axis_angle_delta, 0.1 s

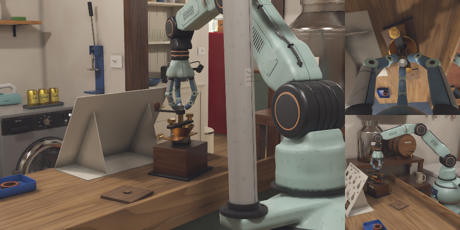R 604 -19 229, 1 -1 -100, -96 28 -1, 27, tips 0 -21 147, 19 11 147, -19 11 147. Base. Camera -766 710 457, 88 -45 -17, -46 -89 -1

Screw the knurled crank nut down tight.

position: 0.0 0.0 0.0; rotation: 0.02 -0.07 -1.00 0.1; gripper: 1.8; thumb: 0.0 0.5 0.0; index: -0.5 -0.2 0.0; middle: 0.5 -0.3 0.0
